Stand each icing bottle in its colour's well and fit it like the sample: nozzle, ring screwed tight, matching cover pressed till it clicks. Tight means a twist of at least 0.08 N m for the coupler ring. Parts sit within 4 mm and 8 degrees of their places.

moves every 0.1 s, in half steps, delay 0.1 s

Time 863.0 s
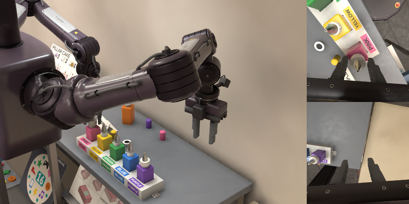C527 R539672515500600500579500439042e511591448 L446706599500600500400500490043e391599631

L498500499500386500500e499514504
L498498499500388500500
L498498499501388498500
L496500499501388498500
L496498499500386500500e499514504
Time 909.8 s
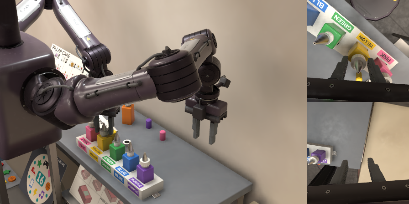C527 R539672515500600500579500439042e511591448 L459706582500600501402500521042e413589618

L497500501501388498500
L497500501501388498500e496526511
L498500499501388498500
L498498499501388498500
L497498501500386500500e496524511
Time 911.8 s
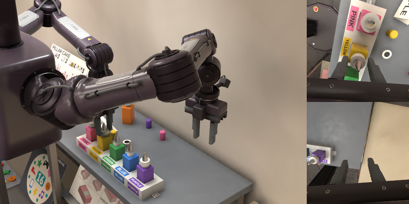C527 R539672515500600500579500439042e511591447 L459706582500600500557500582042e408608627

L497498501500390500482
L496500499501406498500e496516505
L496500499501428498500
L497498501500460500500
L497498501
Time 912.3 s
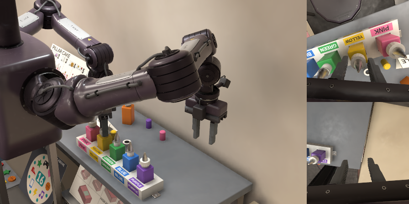C527 R539672515500600500579500439042e511591448 L459706582500600501469499595042e407610628

L496500499500498500500
L496500499
hold
hold
L496500499500532500500e503488497
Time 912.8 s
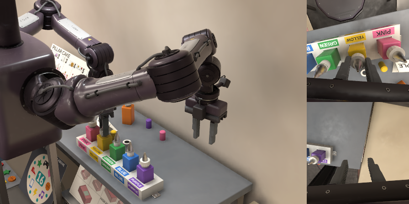C527 R539672515500600500579500439042e511591448 L459706583500600501464499593030e407610628

L496500499500568500500
L498500499500592500500
L497500501499606502500
L497500501499614502500e507478494
L496500500500616500500
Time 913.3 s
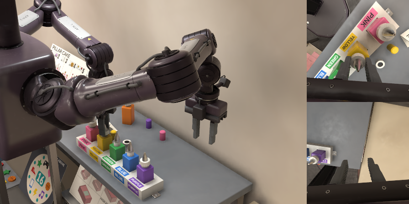C527 R539672515500600500579500439042e511591447 L459706583500600500538500593030e408607627

L496500499500616500500e507478492
L498500499500614500500
L497500501500614500500e509474488
L497500501500616500500
L497500501500616500500
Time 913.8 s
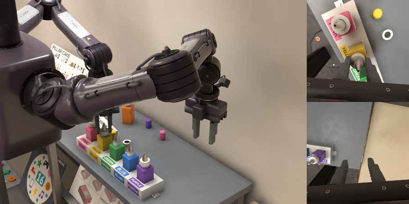C527 R539672515500600500579500439042e511591448 L458706582500600500600500508030e409600624

L497500501500614500500e513476483
L498502499500614500500
L498502499500616500500
L498502499500616500500e510476485
L498502499500614500500
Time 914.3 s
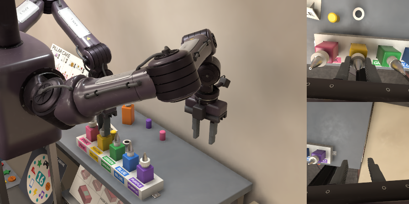C527 R539672515500600500579500439042e511591448 L458706582500600500552500415030e411594621

L498502499500616500500e507494494
L498502499500618500500
L498500499500618500500e502504501
L496500499500616500500
L496500500500616500500e502504501
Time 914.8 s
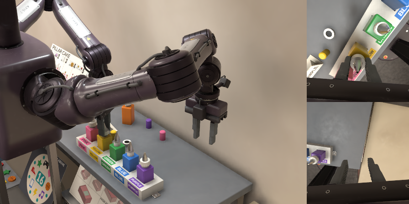C527 R539672515500600500579500439042e511591448 L459706582500600501448500414031e413590619

L497500501500616500500
L497500501500600500500e503502499
L498500499500580500500e500512506
L498500499500548500500
L497500501500516500504
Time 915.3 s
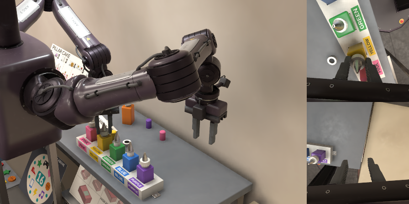C527 R539672515500600500579500439042e511591448 L459706582500600501401500486032e412591619

hold
hold
hold
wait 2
L497500501500502500515
L497498501500502500511
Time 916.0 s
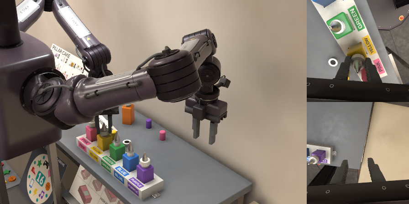C527 R539672515500600500579500439042e512591448 L459707582500600501401500489038e413591619

hold
hold
hold
hold
hold
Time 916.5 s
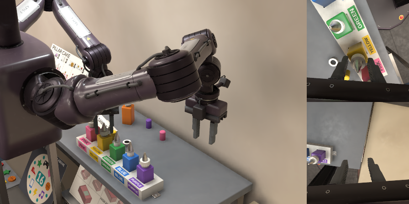C527 R539672515500600500579500439042e511591448 L459706583500600501400500490042e412591619

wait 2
L496480499
L497456503500498500510
L494428517500492500500
L487414540500486500500
L477444579500478500500
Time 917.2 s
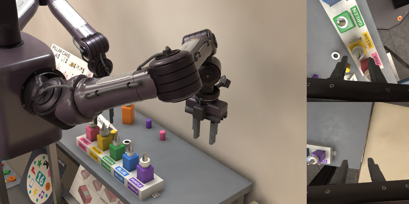C527 R539672515500600500579500439042e511591448 L458695585500600501401500486051e407586619

L471486613498470499500e416540548
L467516631498466499500e421566552
L465532634500466500500e434562540
L468540627502466501500e452556527
L466546622502466501500
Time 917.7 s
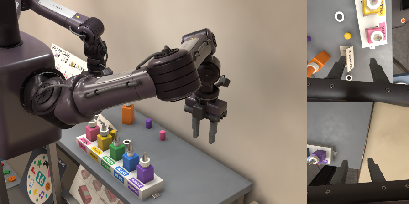C527 R539672516500600500579500439042e512591448 L451695617500600499409500458052e385594630

L467552618502468501500e473550516
L470558615502468501500e489550513
L473568607502468501500e500556511
L479574592503470499500e510552508
L485564558503478499500e518538504
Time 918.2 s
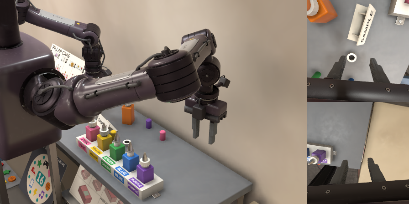C527 R539672515500600500579500439042e511591447 L443711649499600500427499432052e377608634

L492544527503486499500e516524502
L500522506e515516501
hold
L501498496500500500500
hold
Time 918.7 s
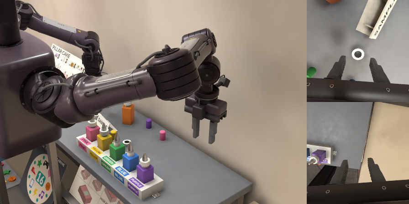C527 R539672515500600500579500439042e512590447 L441720655500600500433500426052e379614635

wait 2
L498498499
hold
L499498497
L501498498
hold
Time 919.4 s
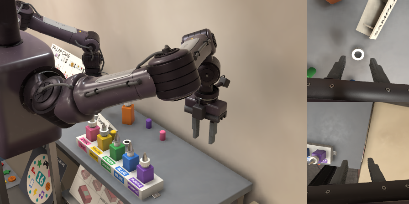C527 R539672515500600500579500439042e512591447 L442720655500600500433500425052e379614635

hold
hold
L497518497
L497536497
L497544497
L499542497501498498473
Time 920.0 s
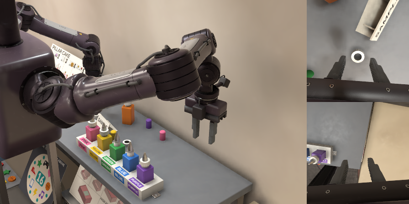C527 R539672515500600500579500439042e512591447 L442724655500600500433500425052e381616635

L499526497
L499508497
L498500499
hold
hold
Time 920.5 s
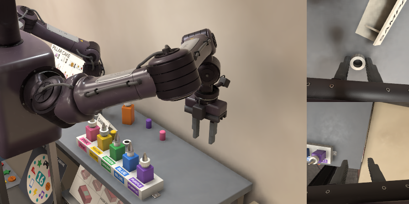C527 R539672515500600500579500439042e512591447 L442730654500600500434500425032e382619635

hold
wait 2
L499472497
L499444497
L499434497
L497442497
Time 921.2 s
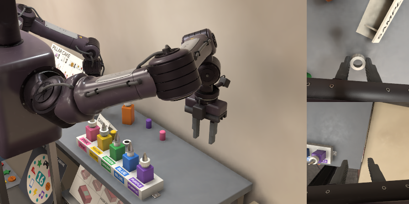C527 R539672515500600500579500439042e512591447 L442724655501600500434501425031e380616635

L496464499
hold
hold
hold
L501484492500488500500
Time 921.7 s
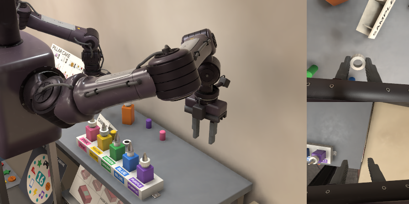C527 R539672515500600500579500439042e512591448 L442716655500600500434500425031e378613635

L504470482500470500500
L512454462500446500500
L519444437500424500500e505486498
L526444418500410500500e511488498
L530448407499402502500e524494498
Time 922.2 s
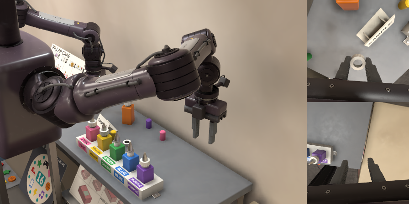C527 R539672515500600500579500439042e512591447 L444707647500600500468500405031e376611635

L529456404499402502500e530492498
L529462404500404500500
L528466406500406500500
L528470408498408499500e550478491
L530472407498408499500e559464485
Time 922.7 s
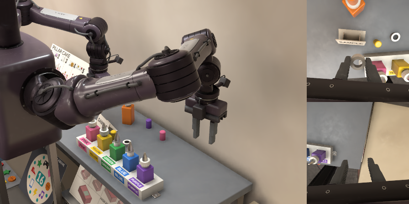C527 R539672515500600500579500439042e511591448 L453696621500600501555501417031e383609634

L530474407500408500500e562466482
L528478406500408500500e565476479
L528480406500410500500e567476476
L529482404500408500500e573482469
L530488402498406499500e573480463
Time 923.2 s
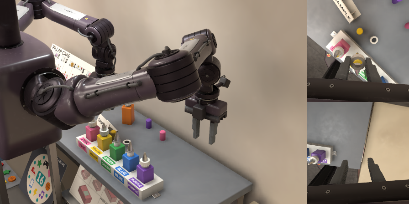C527 R539672515500600500579500439042e511591448 L462689595500600501599500488031e399600629

L530496402498406499500e572472454
L528506406500408500500e574468444
L524516419500418500500e567490452
L514522450501440498500e543514475
L504524478499462497500e522522491
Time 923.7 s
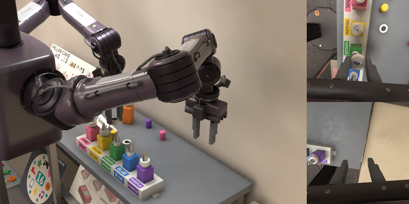C527 R539672515500600500579500439042e511591448 L470690569499600501574500567031e419594616

L498514495
hold
L497498501500500500500
L498498499
L498502499
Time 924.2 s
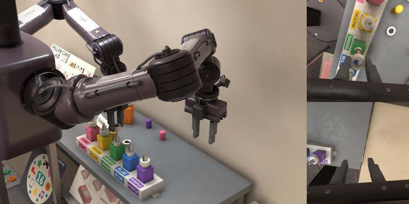C527 R539672515500600500579500439042e511591448 L471693567500600500562500578031e422597615

L497512501
L497522501
L497530501
L497532501500496500500
L496530500501486498500
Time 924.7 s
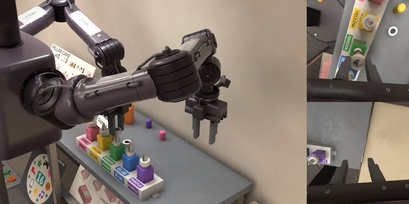C527 R539672515500600500579500439042e511591448 L471697567500600500562500578031e423600615

L496524499501472498500
L498516499500448500500
L497510501500428500500e503522503
L496508500501420498500e500520504
L496506500501422498500e497520508
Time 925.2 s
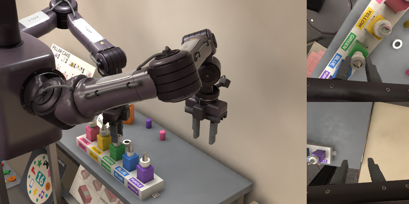C527 R539672515500600500579500439042e511591448 L471704567500600501528500596031e425606616

L496510499498430499500
L498508499498444499500
L498504499500470500500
hold
hold
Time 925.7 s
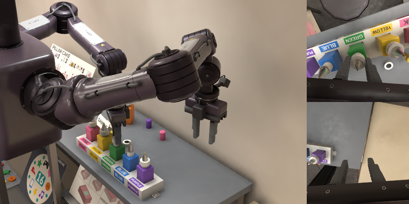C527 R539672515500600500579500439042e511591448 L471705567500600501472499596031e424611617

L497502497498530499500
L496504499498562499500
L496504499500588500500e505478491
L496502499500606500500
L498502499500614500500
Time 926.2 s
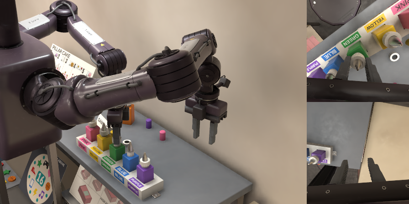C527 R539672515500600500579500439042e511591448 L471705567500600500512500599031e425608616

L498502499499616502500e507472486
L497502501500616500500
L497504501500616500500e506468485
L498502499500616500500
L498502499500616500500
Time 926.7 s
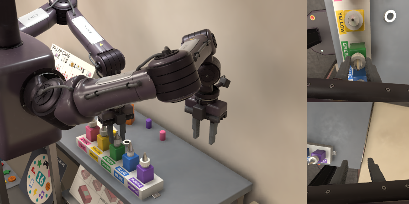C527 R539672515500600500579500439042e511591448 L471705567500600500593500537031e426600613

L498502499500618500500e508472479
L497502501500618500500
L498502499500616500500e506468477
L500502500500616500500
L500502500500616500500
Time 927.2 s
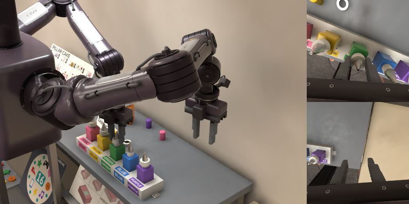C527 R539672515500600500579500439042e511591448 L471705567499600500576501435031e427592608

L500504500499616497500e506470472
L498504499498616499500
L498504499498616499500
L498502499498616499500e504490484
L498502499500616500500e503496491
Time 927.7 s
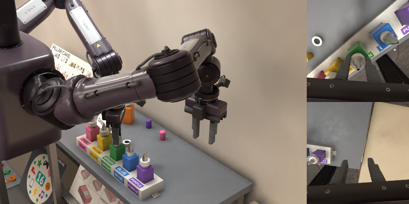C527 R539672515500600500579500439042e512591448 L471705567500600500479500402031e428583600

L498502499500618500500e504500495
L498502499498618499500e503506503
L498502499498616499500e503502499
L498502499499616497500e503504497
L498502499501616498500e503504499
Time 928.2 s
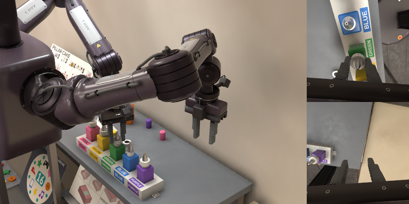C527 R539672515500600500579500439042e512591448 L471705567499600500404499473031e428582599

L499502497500612500515e506502496
L497502497500598500511
L496502499498576499500
L496502499500542500500
L497498501500514500500
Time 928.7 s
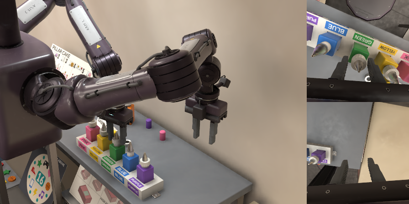C527 R539672515500600500579500439042e511591448 L471706566500600500421500562046e429581597

hold
hold
L496500500501500498506
hold
L498498499
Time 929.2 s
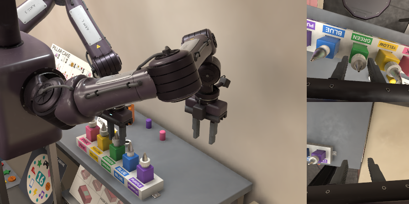C527 R539672515500600500579500439042e511591448 L471706567500600501425500566042e429580596

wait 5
L496500500
hold
hold
hold
L497500501500472500500
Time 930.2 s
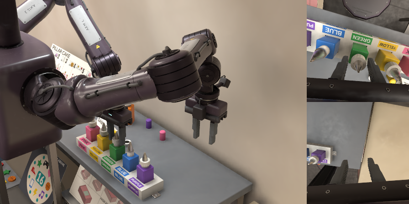C527 R539672515500600500579500439042e511591448 L471706567500600501425500566042e429580596

L497498501500442500500
L497498501500418500500
L496500500500400500500
L497498501500392500500
L498498499501392498500
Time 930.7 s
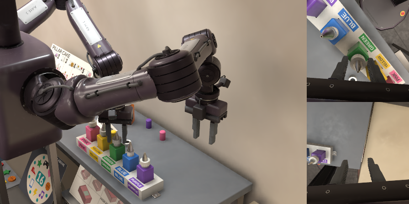C527 R539672515500600500579500439042e511591448 L471706567499600500400499503042e428585602

L498498499501392498500
L496498500500392500500e497528520
L496500500500392500500
L497500501501392498500
L498498499501392498500
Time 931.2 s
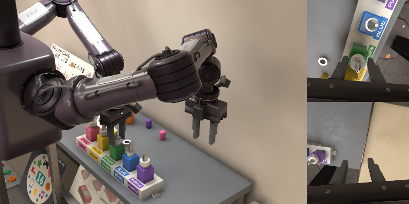C527 R539672515500600500579500439042e511591448 L471706567500600500447500415042e427593609

L496498499500392500500e499528515
L496498500500392500500
L497498501500390500500
L498500499500392500500
L497500501500392500500e500524506
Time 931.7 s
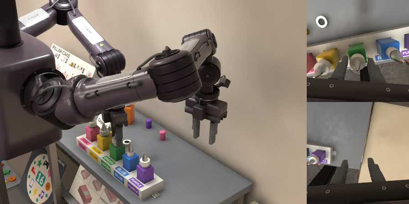C527 R539672515500600500579500439042e511591448 L471706567500600500546500411042e425602614

L497498501502392501500
L496498499503392499500
L496498499501392498500e498514506
L497498501500390500500e499500502
L497498501500392500500e503502497
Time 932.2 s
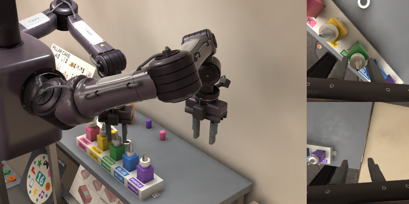C527 R539672515500600500579500439042e511591448 L471705567500600500600500495042e425607616

L496500499500392500500e503500497
L496500499500390500500e503504499
L498498499501394498483e500494500
L497498501501410498500
L496498500500432500500e499504502
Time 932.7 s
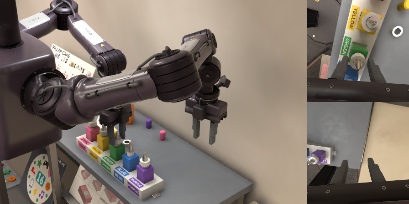C527 R539672515500600500579500439042e511591448 L471705567500600501557499582042e425607616

L496500500500462500500
L498498499500488500500
hold
hold
hold
hold
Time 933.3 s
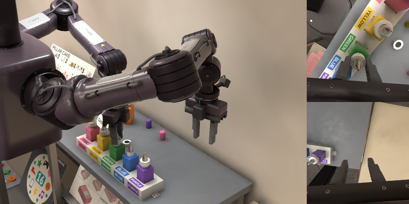C527 R539672515500600500579500439042e511591448 L471705567500600501536499593031e425607616

hold
L496500500498526499500
L496500500498558499500
L497500501500584500500
L498500499500600500500e507474488
L497500501500606500500
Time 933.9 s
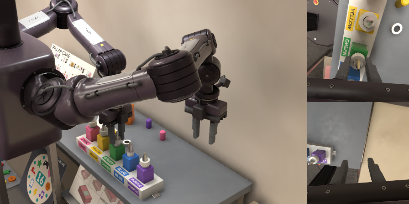C527 R539672515500600500579500439042e511591448 L471705567500600500576500565031e425606615

L498500499500610500500
L498500499500610500500e506472485
L497500501500608500500
L497500501500608500500
L497500501500608500500e505470481
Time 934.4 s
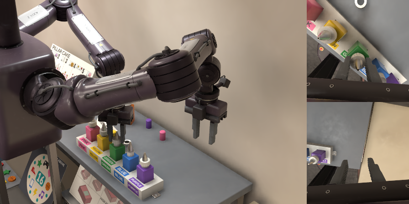C527 R539672515500600500579500439042e511591448 L471706567500600500595501468031e426597611

L498500499500608500500
L498500499500610500500
L498500499500610500500e506472477
L498500499498610499500
L498500499498608499500e506472472
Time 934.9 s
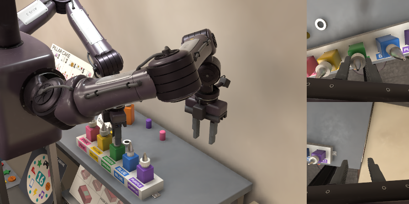C527 R539672515500600500579500439042e511591448 L471706567499600501520501402031e427589606

L498500499498608499500
L500500500498610499500
L500500500500608500500e504492489
L498502499501608498500e502504501
L497502501498610499500e503504499
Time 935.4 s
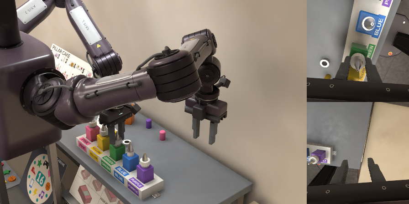C527 R539672515500600500579500439042e512591448 L471706567499600501425500434031e428583599

L497502501498610499500e502504501
L498502499500608500500e503502499
L498502499500608500500e504506500
L498502499501606498514
L498502499501590498511
